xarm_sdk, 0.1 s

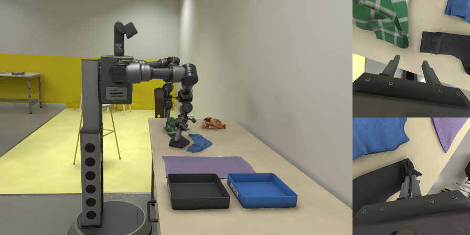R 408 -152 867, -30 -41 -86, -51 -70 51, 4. L 378 154 938, 0 0 -100, 13 -99 0, 60. Base. Camera 139 -1819 1385, 15 96 -22, 99 -14 5
right.set_servo_cartesian([408.4, -152.3, 867.2, 149.3, 0.2, -36.1])
right.set_gripper_position(34)
left.set_servo_cartesian([378.5, 153.9, 938.0, -180.0, -0.1, 7.7])
left.set_gripper_position(460)
base.move(0.0, 0.0, 0.0)

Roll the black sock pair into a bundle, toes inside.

right.set_servo_cartesian([416.0, -142.6, 864.6, 142.8, -0.1, -36.1])
right.set_gripper_position(47)
left.set_servo_cartesian([378.1, 153.1, 937.8, -180.0, -0.1, 7.7])
base.move(-0.2, 0.0, 0.0)
